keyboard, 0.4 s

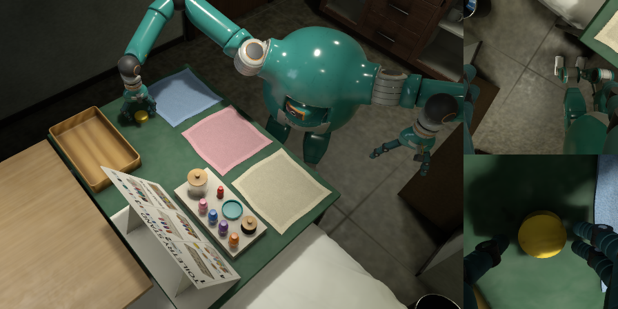R -305 1027 918, 0 100 0, 85 0 52, 66, tips 0 -42 145, 12 41 146, -12 41 147. L 542 835 589, 0 100 0, -95 0 31, 126, tips 0 75 145, 12 -74 147, -12 -74 147. Base. Camera 1057, 4 81 58, 100 -5 0

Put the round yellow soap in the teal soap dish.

R> f5
